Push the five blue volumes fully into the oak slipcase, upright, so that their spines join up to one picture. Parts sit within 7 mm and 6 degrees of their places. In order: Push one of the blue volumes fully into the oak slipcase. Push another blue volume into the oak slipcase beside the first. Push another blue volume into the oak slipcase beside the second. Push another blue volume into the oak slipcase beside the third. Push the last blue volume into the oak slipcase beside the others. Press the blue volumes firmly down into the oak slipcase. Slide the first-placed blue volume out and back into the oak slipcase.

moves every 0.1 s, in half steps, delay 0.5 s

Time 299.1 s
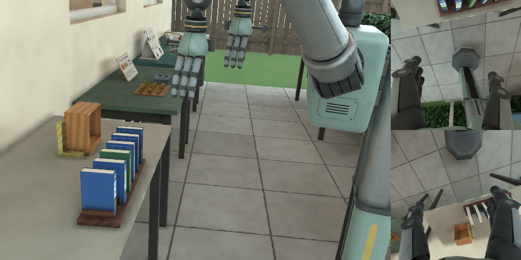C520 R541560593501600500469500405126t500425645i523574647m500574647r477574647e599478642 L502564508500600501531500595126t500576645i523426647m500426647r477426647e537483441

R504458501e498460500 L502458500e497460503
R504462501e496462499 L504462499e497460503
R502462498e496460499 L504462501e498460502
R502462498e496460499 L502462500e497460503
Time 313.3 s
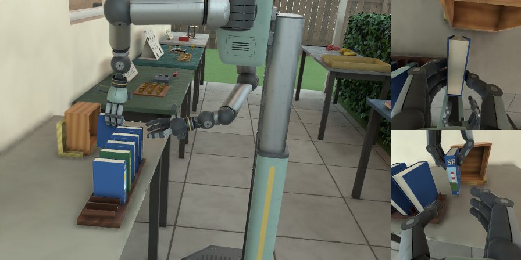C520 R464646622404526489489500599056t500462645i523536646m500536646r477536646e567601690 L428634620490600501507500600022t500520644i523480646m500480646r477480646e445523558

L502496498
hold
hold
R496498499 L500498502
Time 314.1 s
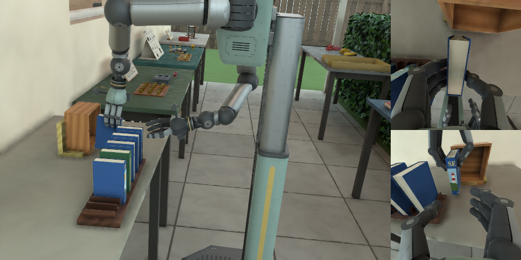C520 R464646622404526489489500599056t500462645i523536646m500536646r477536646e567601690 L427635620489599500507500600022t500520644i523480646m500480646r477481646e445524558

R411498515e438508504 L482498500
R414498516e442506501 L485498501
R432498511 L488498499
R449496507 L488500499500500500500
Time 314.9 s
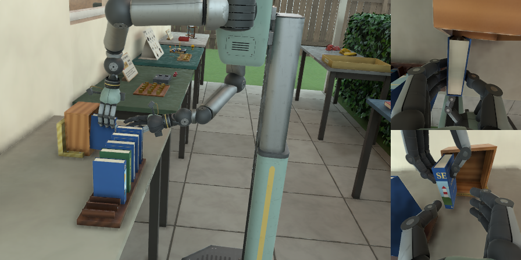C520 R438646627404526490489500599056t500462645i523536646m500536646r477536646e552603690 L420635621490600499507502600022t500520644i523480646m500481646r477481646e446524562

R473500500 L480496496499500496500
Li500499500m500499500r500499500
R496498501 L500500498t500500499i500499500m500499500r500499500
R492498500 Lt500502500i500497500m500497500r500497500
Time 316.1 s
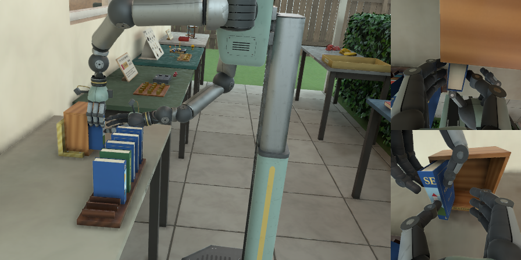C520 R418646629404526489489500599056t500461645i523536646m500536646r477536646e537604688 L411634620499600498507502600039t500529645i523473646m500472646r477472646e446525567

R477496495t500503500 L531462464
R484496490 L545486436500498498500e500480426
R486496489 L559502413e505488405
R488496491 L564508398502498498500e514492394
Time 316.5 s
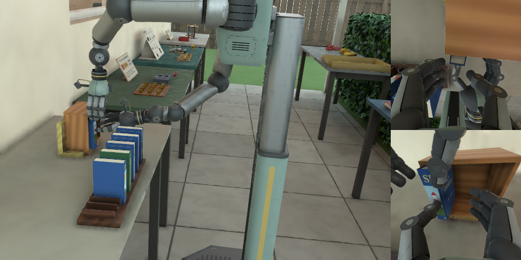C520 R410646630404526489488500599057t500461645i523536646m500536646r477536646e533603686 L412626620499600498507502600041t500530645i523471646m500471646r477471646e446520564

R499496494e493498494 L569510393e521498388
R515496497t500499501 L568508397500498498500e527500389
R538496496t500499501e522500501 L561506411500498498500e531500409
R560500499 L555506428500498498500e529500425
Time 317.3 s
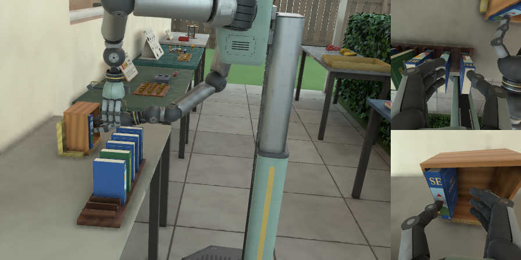C520 R409646627404526489489500599054t500464645i523536646m500536646r477536646e530603684 L434621587499600500505500600041t500531645i523471646m500471646r477471646e450512529

R601500506e562494526
R602500504e563492522
R602500502e564488518 L502498500
R598498504e560486518
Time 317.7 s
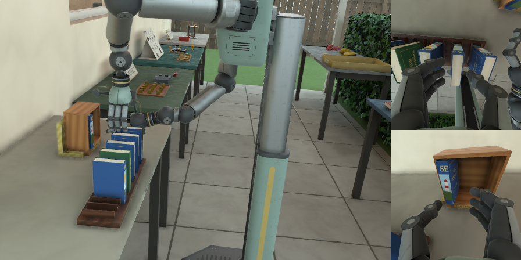C520 R425646627404526489489500599055t500463645i523536646m500536646r477536646e540604687 L440622579499600500504500600041t500531645i523471646m500471646r477471646e454513518

R581500504
R559500503
R538500503
R524500501
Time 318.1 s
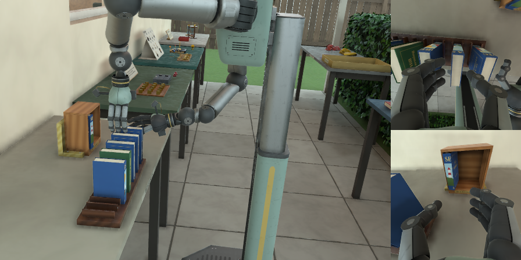C520 R449646628404526489489500599055t500463645i523536646m500536646r477536646e558602694 L440622579500600500504500600041t500531645i523471646m500471646r477471646e455513518

R512500501
R508500500
hold
hold
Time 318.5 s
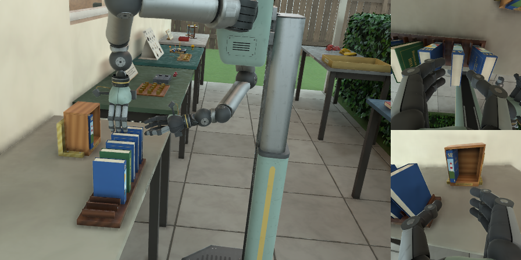C520 R463646629404526489489500599055t500463645i523536646m500536646r477536646e567600696 L440622579500600500504500600041t500531645i523471646m500471646r477471646e454513518

hold
R488500499500498500500
R468502497500496500500
R423504489500490500500
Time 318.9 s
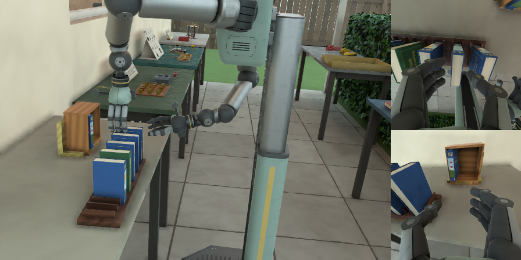C520 R464646629404526489489500599055t500463645i523536646m500536646r477536646e568599696 L440622579500600500504500600041t500531645i523471646m500471646r477471646e454513518

R380508479500484500500e407516502
R350512474500480500500e382514498
R338512474500480500500e373506490
R340510474498480500500e373498482
R353508479498482498500e380490477
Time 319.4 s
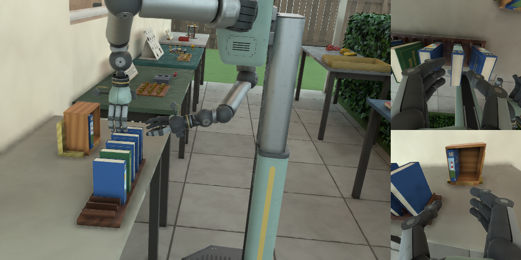C520 R461646628404526488488500599055t500462645i523536646m500536646r477536646e566600696 L440622579500600500504500600041t500531645i523471646m500471646r477471646e454513518

R380506487500486498500
R405500495
R430500501500496500500
R446498504t500502500i500498500m500498500r500498500
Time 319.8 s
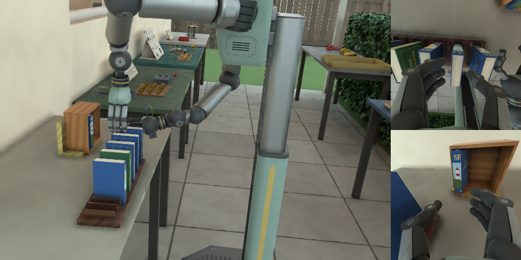C520 R430649623406525476475500597055t500462645i523536646m500536646r477536646e542603694 L440622579500600500504500600041t500531645i523471646m500471646r477471646e454513518

R466498505t500505500i500495500m500495500r500495500
R483498502
R496500501t500505500i500500501m500495500r500495500
R498496498t500503499i500499500m500499500r500499500
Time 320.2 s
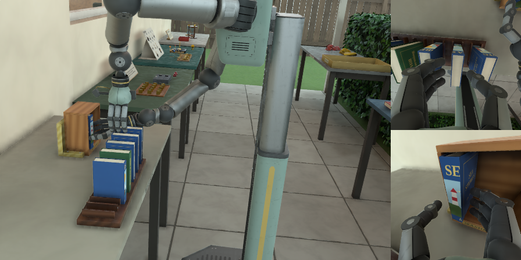C520 R403651620409526467466500594055t500462645i523536646m500536646r477536646e521601688 L440622579500600500504500600041t500531645i523471646m500471646r477471646e455513518

Rt500506499i500497500m500498500r500498500
R498498498t500508498i500494499m500496499r500497499
R499498496t500508498i500493499m500495499r500496499
R501498496t500508499i500493499m500494499r500495499
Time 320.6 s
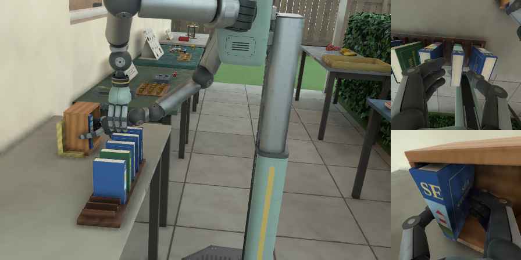C520 R394651620409526466465500594049t500465645i523533647m500532647r477532647e515599685 L440622579500600500504500600041t500531645i523471646m500471646r477471646e455513518

R501498496t500497501i500497500m500499501r500500501
R501498496t500496502i500496500
R499498496t500496502r500502501
Rt500495501i500497500m500501500r500503500
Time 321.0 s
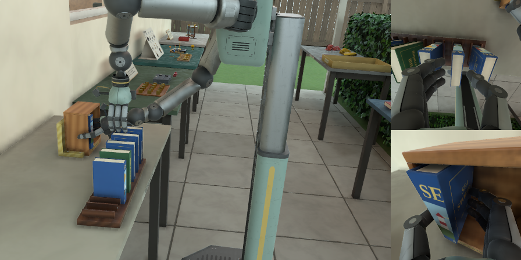C520 R393651620409526467465500594042t500470644i523532647m500530646r477530646e514599684 L440622579500600500504500600041t500531645i523471646m500471646r477471646e455513518

Rt500494500i500502500m500505500r500506500
Rt500494500i500505500m500508500r500507500
Ri500505500m500506500
Ri500504500m500503500
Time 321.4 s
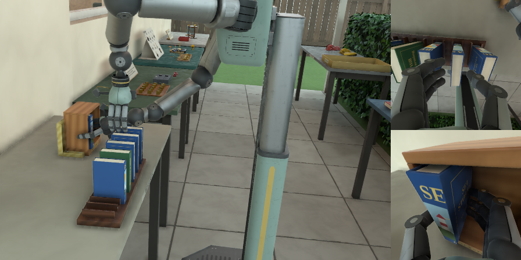C520 R393651619409526467466500594041t500471645i523532647m500530647r477528647e514599683 L440622579500600500504500600041t500531645i523471646m500471646r477471646e455513518

Ri500502500
hold
R503498503
hold
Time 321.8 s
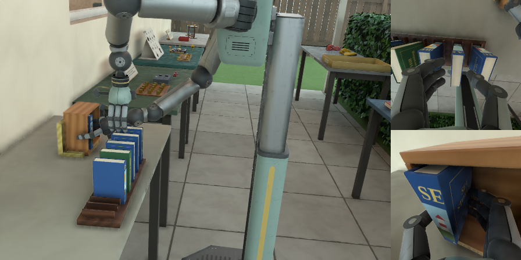C520 R393651618409526467465500594052t500464645i523534647m500534647r477534647e514599683 L440622579500600500504500600041t500531645i523471646m500471646r477471646e455513518

R505498503
hold
R503498505
R503498505
R505498503
R506498501
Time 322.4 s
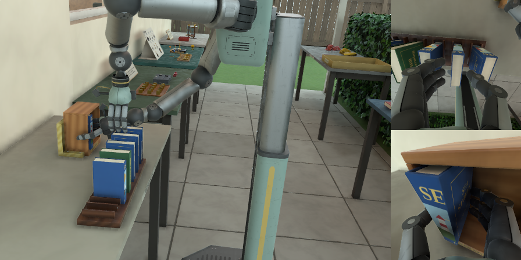C520 R393651618409526466465500594055t500463645i523536647m500536647r477536647e514599683 L440622579500600500504500600041t500531645i523471646m500471646r477471646e455513518

R512498501e498498508
R523498499
R549498499
R578498499
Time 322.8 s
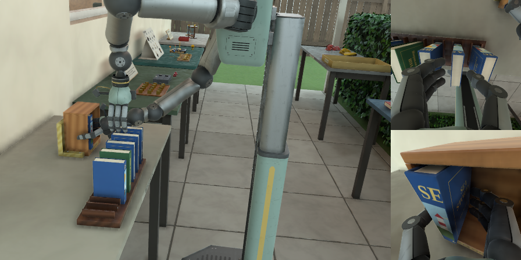C520 R393651619409526466465500594055t500463645i523536647m500536647r477536647e514599684 L440622579500600500504500600041t500531645i523471646m500471646r477471646e455513518

R599498498
R605496499e569510532
R601494506500504500500e565506531
R593494513500508500500e565504523
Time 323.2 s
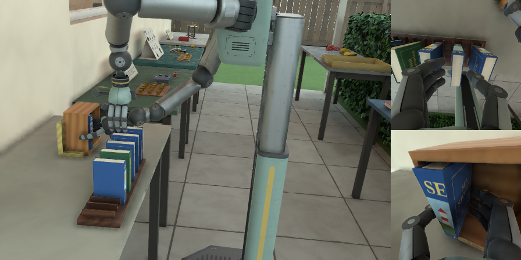C520 R397651619409526466465500594055t500463645i523536647m500536647r477536647e518600687 L440622579500600500504500600041t500531645i523471646m500471646r477471646e455513518

R589494516500516500500
R586490517500524502500
R588490518500528502500
R588490518500526500500
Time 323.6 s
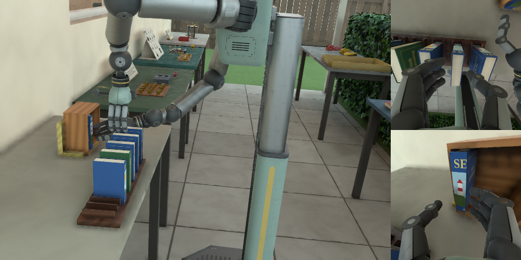C520 R418650619409526467465500594055t500463645i523536647m500536647r477536647e533602694 L440622579500600500504500600041t500531645i523471646m500471646r477471646e455513518

R588490520500516500500e561494495
R585490521500508502500e552488516
R577492521e546486523
R566494517
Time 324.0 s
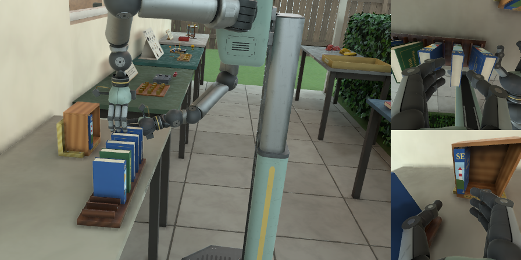C520 R435649622406526477476500597055t500463645i523536647m500536647r477536647e546603694 L440622579500600500504500600041t500531645i523471646m500471646r477471646e455513518

R545494510
R527496506
R514498503
hold
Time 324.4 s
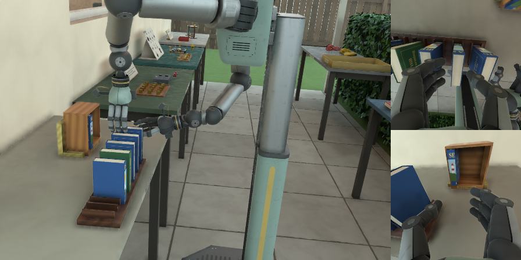C520 R453647626404526489488500599055t500463645i523536647m500536647r477536647e560602693 L440622579500600500504500600041t500531645i523471646m500471646r477471646e455513518

R504498501
hold
hold
R502500500
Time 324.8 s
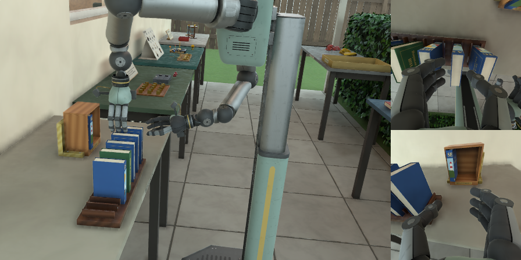C520 R464646629404526489489500599055t500463645i523536647m500536647r477536647e567599696 L440622579500600500504500600041t500531645i523471646m500471646r477471646e454513518

L502500500
L504506501
L506516501
L505536503
L505552503t500499500i500501500m500501500r500501500
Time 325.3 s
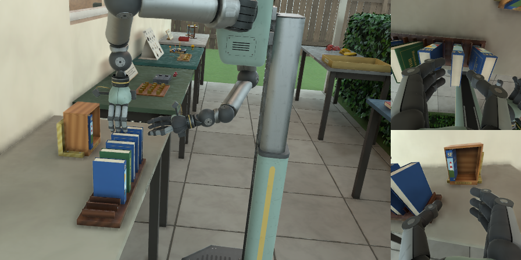C520 R465646629404526489489500599055t500463645i523536647m500536647r477536647e568599697 L440622579500600500504500600041t500531645i523471646m500471646r477471646e454513518

L503554503t500495500i500504500m500505500r500505500
L504544501t500492500i500508500m500508500r500508500
L502524500t500489500i500510500m500511500r500510500
L502508500t500497499i500501500m500501500r500501500
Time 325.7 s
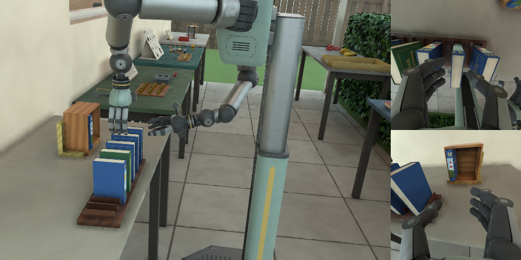C520 R465646629404526489489500599055t500463645i523536647m500536647r477536647e567599697 L440627579500600500504500600041t500531645i523471646m500471646r477471646e454515519

Lt500487496i500506498m500506498r500506498
Lt500479491i500510497m500510496r500510497
Lt500472487i500515495m500515495r500515495
Lm500515495
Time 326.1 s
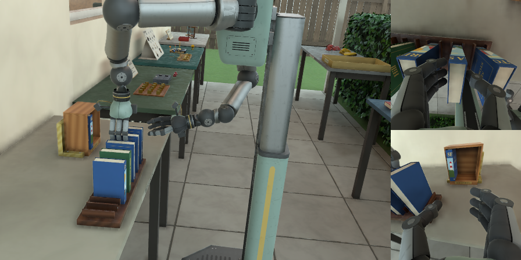C520 R464646629404526489489500599055t500463645i523536647m500536647r477536647e567599697 L441636580500600500504500600032t500526645i523476646m500476646r477477646e453521521

L504496501i500515495m500516495r500515495
L504492501
R502498500 L502472500
L500450502
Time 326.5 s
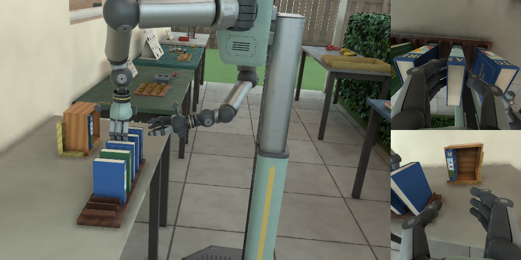C520 R465646629404526489489500599055t500463645i523536647m500536647r477536647e567599697 L441636580500600500504500600023t500520644i523479646m500480646r477480646e453522521

L502440502
L502440500
L500452502e503468495
L496462501e502476500
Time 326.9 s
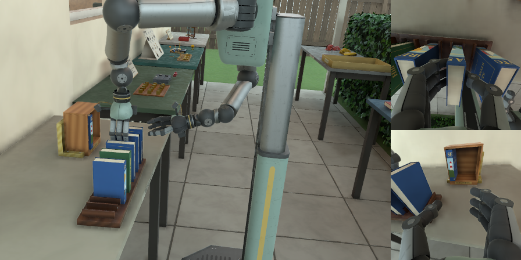C520 R464646629404526489489500599055t500463645i523536647m500536647r477536647e567599697 L441634580500600500504500600022t500520644i523480646m500480646r477480646e453520520

L492460500e502472498
L485450503
L483440504500492500500
L483436502500482502500
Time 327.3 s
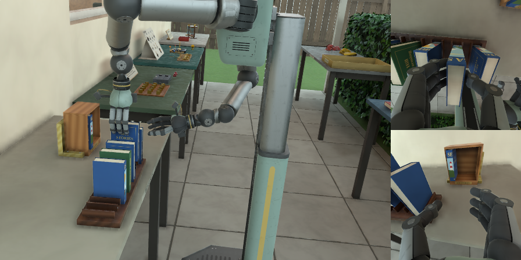C520 R465646629404526489489500599055t500463645i523536647m500536647r477536647e567599697 L440623580499600500504500600022t500520643i523480646m500480646r477480646e454513518

L481434502501462504500
L483432504502442509500
L484436507502428509500e509466498
L487444511504424509500e508452510
